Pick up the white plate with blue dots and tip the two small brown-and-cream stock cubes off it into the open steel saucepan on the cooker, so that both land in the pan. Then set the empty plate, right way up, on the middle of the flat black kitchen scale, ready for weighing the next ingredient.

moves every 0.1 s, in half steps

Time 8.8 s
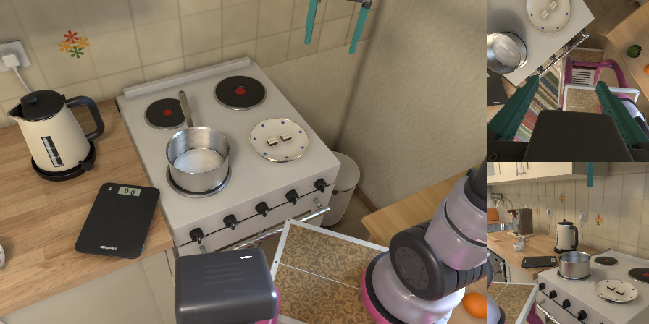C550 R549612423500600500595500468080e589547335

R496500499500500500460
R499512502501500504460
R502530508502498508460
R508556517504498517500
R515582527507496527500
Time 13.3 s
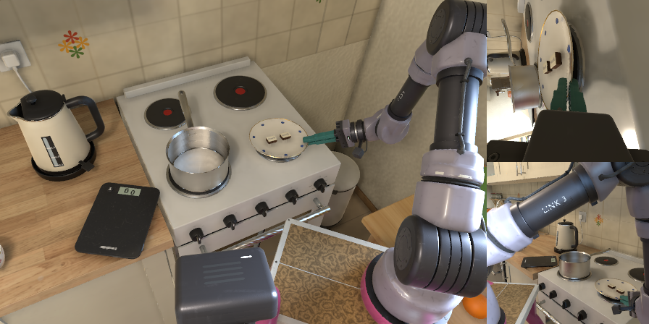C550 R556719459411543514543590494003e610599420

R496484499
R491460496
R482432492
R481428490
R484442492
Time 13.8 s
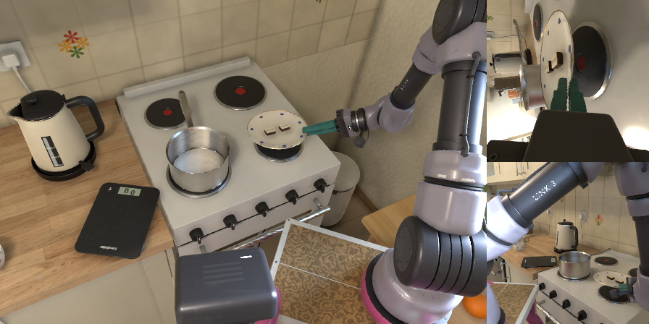C550 R554706458412545514544589493003e606588413

R488466495
hold
hold
hold
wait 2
R496498499501500504500
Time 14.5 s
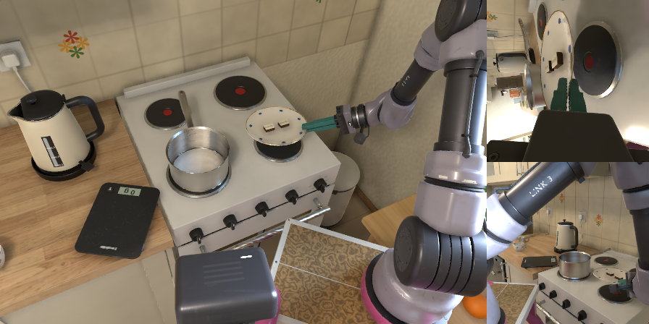C550 R553703457412545514544590493003e605585411

hold
R496500499
hold
hold
R495498497500498502500
R489494497502494501500
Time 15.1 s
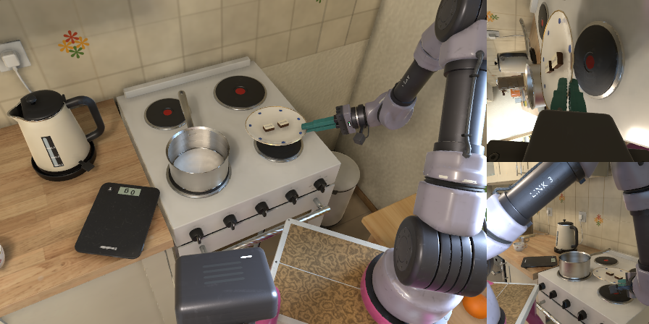C550 R553703457411544514543590493003e606585411

R480488495505488503500
R468478494510478506500
R457470492512470507500
R448462490511466503500
R446456490507466496500
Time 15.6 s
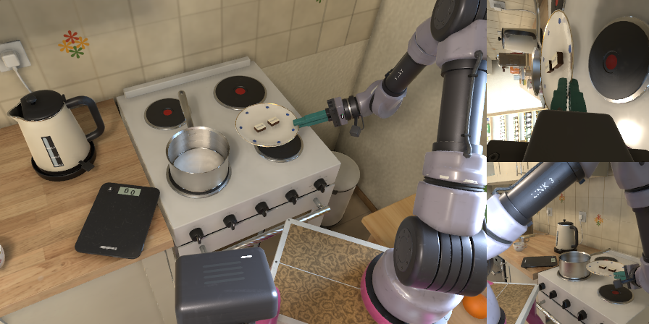C550 R544697456409541497541591509003e603585411

R444452491505468488500
R444450491505470480500
R444450489507472478500e439464468
R441450486508474475500e440466463
R440454482509480471500
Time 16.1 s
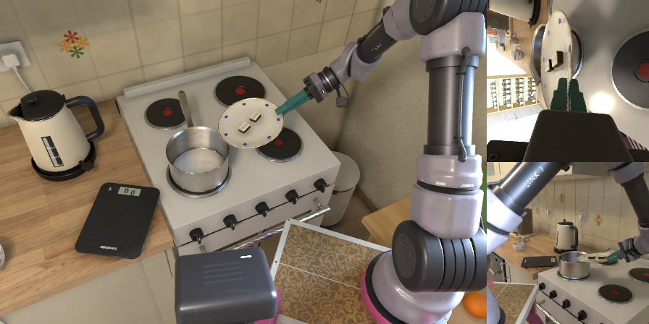C550 R530684453422558476552581527003e587576403

R443456477511488469500
R452458479513494468500
R461460483512498466500
R468460487514500464500
R466462488514500464500
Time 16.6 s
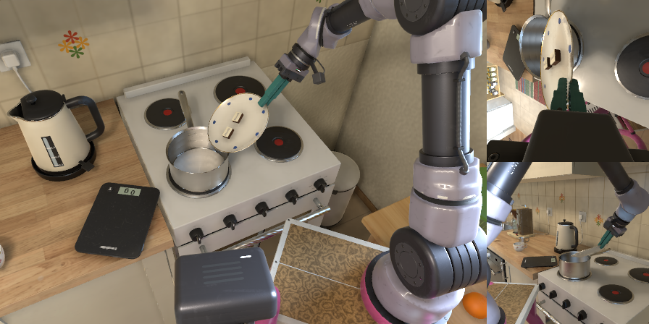C550 R519673449447582480573556539003e573564385

R464464486514500466500
R461466485514500466500
R456466482514500464500
R454470480514500464500
R450472479514500464500
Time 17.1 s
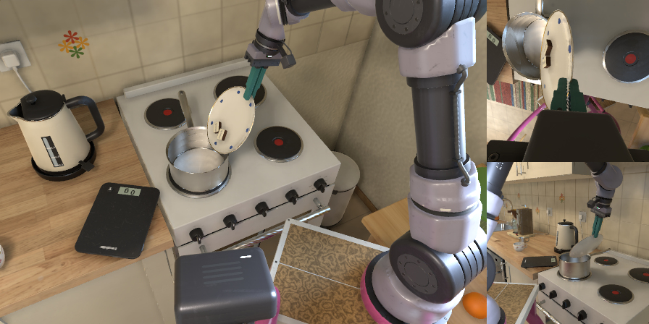C550 R509664445478597492587523544003e561560372

R450476481514500466500
R448480480514500464500
R445484478514500464500
R445486476514500464500
R447488478512500466500
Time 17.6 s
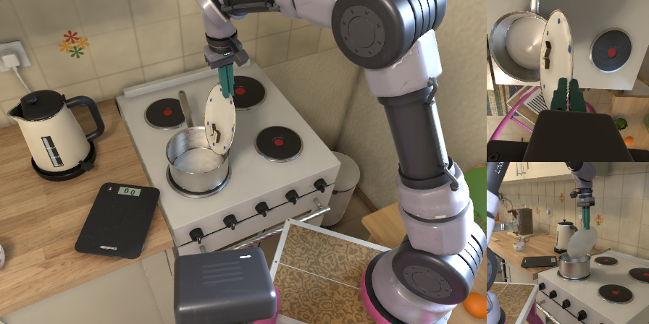C550 R496659440512599505589487545003e545564366

R457492484510500475500
R470496489508500484500
R484498494504500491500
hold
hold
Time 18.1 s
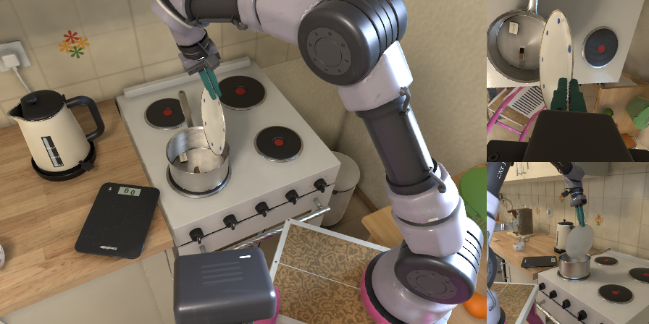C550 R490658438526596511586472543003e536569364

hold
hold
hold
R498502499
R498502499500500498500
hold
